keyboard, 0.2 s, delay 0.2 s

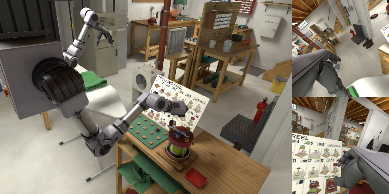R 221 602 873, 22 86 46, 94 -31 14, 30, tips 15 24 124, 22 69 125, 5 69 125, -11 40 66, -27 38 59. L -271 390 1379, 0 100 0, -73 0 -68, 96, tips 15 12 123, 26 -105 124, 5 -106 125, -16 -106 122, -40 -102 103. Base. Camera 805, 4 51 86, 100 -7 0

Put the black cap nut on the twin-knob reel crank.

R> x1 B -3 7 0.0
